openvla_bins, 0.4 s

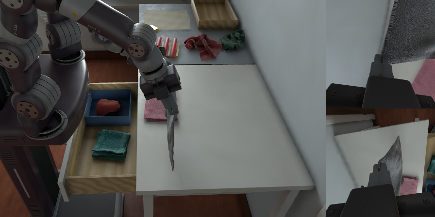R 27 0 825, 35 68 64, -94 29 20, 3. L 9 -153 1009, 87 33 36, -49 66 57, 3. Base. Camera 1015, 2 -74 -67

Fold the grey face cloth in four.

128 128 128 128 128 128 0 128 128 128 128 128 128 6 128 128 128
